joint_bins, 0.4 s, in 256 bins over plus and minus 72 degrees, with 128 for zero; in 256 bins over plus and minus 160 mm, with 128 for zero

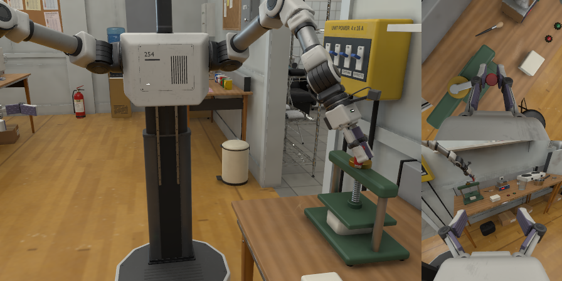R joints 125 43 79 62 -78 48, 631 -365 388, 39 92 -7, 91 -40 -9, 96. L joints 125 16 78 116 22 -106, 742 454 289, 48 34 -81, 57 -82 0, 21. Torso joints 772. Camera 1516 -61 594, -94 15 -30, 16 99 0

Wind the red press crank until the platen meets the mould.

128 128 128 128 128 128 255 145 129 169 66 130 194 0 128
